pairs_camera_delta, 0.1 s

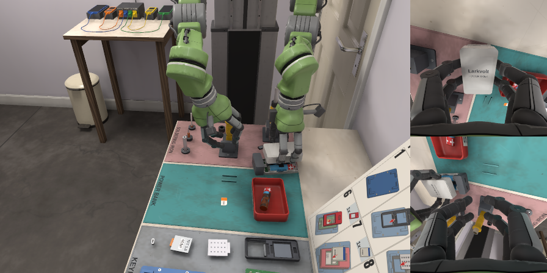R 57 2 833, 38 59 71, -93 28 25, 20, tips 18 -18 147, 18 18 146, -18 18 146, -18 -18 146. L 212 40 862, 3 80 60, 7 60 -80, 52, tips 18 33 145, 18 -34 146, -18 -34 146, -18 33 146. Base. Camera 1440, -3 -80 -61

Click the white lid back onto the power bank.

R: position x=+0 y=+0 z=+0 grip=+1 thumb thumb_x=+0 thumb_y=+0 thumb_z=+0 index index_x=+0 index_y=+0 index_z=+0 middle middle_x=+0 middle_y=+0 middle_z=+0 ring ring_x=+0 ring_y=-1 ring_z=+0 | L: position x=-3 y=+14 z=+10 grip=-15 thumb thumb_x=+0 thumb_y=-39 thumb_z=-17 index index_x=+0 index_y=+55 index_z=-29 middle middle_x=+0 middle_y=+55 middle_z=-29 ring ring_x=+0 ring_y=-54 ring_z=-29 | base forward=+0 left=+0 turn_left=+0.0
